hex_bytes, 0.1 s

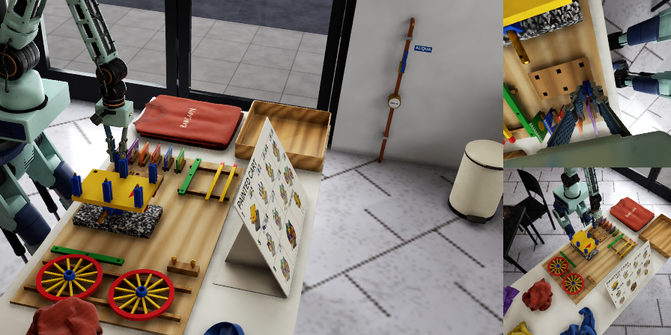R -343 991 1453, -1 100 0, -98 -1 20, 17. Base. Camera 1070, 4 57 82, 100 -7 0

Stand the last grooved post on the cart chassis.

8277FF79B800800800FFF800800800
